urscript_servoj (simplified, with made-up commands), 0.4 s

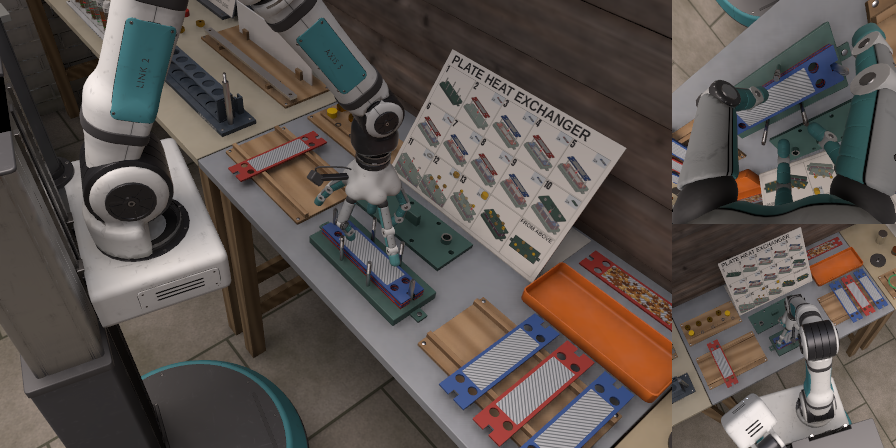R joints 5 14 131 0 35 -22, 447 -34 109, 0 0 -100, 96 29 0, 67, tips 0 -42 147, 100 -33 138, 24 33 147, -25 34 146, -102 -33 139. Torso joints 667. Base. Camera 50 -701 886, 31 63 -71, 90 -43 2
servoj([0.0878, 0.2377, 2.2855, -0.0029, 0.6167, -0.3757])
rq_move(146)
set_thumb([0.000, -0.042, 0.147])
set_index([0.100, -0.033, 0.138])
set_middle([0.024, 0.033, 0.147])
set_ring([-0.025, 0.034, 0.146])
set_little([-0.102, -0.033, 0.139])
set_torso([0.667])
set_base([0.000, 0.000, 0.0000])

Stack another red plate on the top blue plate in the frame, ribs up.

servoj([-0.0869, 0.1984, 2.3095, 0.0023, 0.6284, -0.4924])
set_index([0.108, -0.035, 0.133])
set_middle([0.025, 0.033, 0.147])
set_ring([-0.023, 0.033, 0.146])
set_little([-0.109, -0.036, 0.133])
